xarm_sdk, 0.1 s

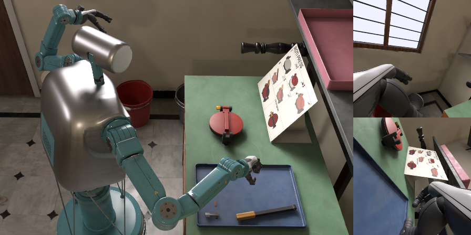R 563 -477 860, 42 -33 -84, 80 58 17, 15, tips 17 26 106, 17 68 108, 6 43 74. L 319 444 1113, 67 -45 -59, -54 -84 3, 96, tips 15 12 123, 21 -106 124, 4 -106 125. Base. Camera -178 -1131 2115, 35 62 -71, 88 -48 1
right.set_servo_cartesian([562.5, -476.7, 860.3, 168.5, 30.5, 120.2])
right.set_gripper_position(133)
right.move_thumb(17.2, 25.5, 106.1)
right.move_index(17.1, 67.9, 107.7)
right.move_middle(6.5, 43.2, 74.2)
left.set_servo_cartesian([318.9, 443.9, 1113.1, 176.9, -53.7, -30.5])
left.set_gripper_position(850)
left.move_thumb(15.1, 11.9, 123.1)
left.move_index(21.2, -105.6, 124.3)
left.move_middle(4.1, -106.2, 125.3)
base.move(0.0, 0.0, 0.0)

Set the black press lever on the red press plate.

right.set_servo_cartesian([540.7, -487.9, 854.8, 175.1, 26.6, 125.6])
right.move_index(17.3, 68.6, 107.7)
right.move_middle(6.5, 43.2, 74.3)
left.set_servo_cartesian([318.7, 443.8, 1112.6, 176.9, -53.7, -30.5])
